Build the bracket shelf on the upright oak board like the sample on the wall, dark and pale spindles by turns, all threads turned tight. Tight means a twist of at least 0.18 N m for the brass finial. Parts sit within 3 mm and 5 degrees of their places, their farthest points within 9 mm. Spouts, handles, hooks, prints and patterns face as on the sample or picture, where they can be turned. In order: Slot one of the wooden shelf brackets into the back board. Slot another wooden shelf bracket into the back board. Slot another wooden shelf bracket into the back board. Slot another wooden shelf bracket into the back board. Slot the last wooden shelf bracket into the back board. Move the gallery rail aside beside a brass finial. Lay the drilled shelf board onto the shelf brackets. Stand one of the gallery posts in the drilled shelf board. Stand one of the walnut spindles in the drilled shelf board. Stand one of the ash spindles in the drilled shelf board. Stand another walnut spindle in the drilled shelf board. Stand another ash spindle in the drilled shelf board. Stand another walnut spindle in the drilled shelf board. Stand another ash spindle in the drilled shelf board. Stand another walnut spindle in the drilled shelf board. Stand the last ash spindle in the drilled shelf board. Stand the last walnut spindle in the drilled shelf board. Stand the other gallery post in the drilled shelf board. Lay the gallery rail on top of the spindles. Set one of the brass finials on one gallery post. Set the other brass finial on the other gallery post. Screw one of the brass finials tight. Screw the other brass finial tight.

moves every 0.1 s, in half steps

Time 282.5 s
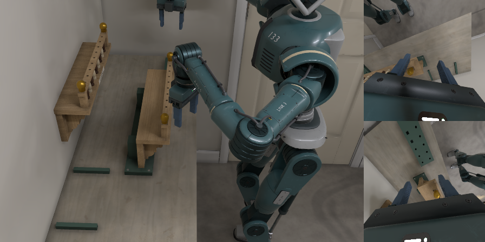C540 R498693635500600501596500473069e563659667 L510691486500600500442500418070e545654421

hold
hold
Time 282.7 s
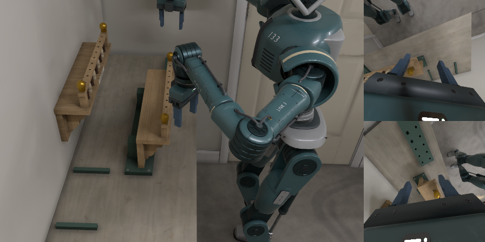C540 R498693634500600501596500473069e563659667 L510691486500600500442500418070e545654421

done
